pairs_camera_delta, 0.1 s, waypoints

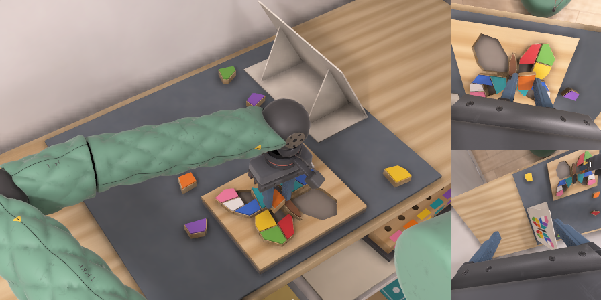R 353 -321 1169, 0 67 75, -88 35 -31, 110. L 102 93 1267, 0 66 75, -88 35 -31, 32. Camera 1092, 0 -66 -75

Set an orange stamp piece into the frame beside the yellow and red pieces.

R: position x=+0 y=+0 z=+0 rotation rx=+0.1 ry=+0.1 rz=+0.0 | L: position x=+9 y=+11 z=+7 rotation rx=-0.1 ry=+2.5 rz=+3.1 grip=-4
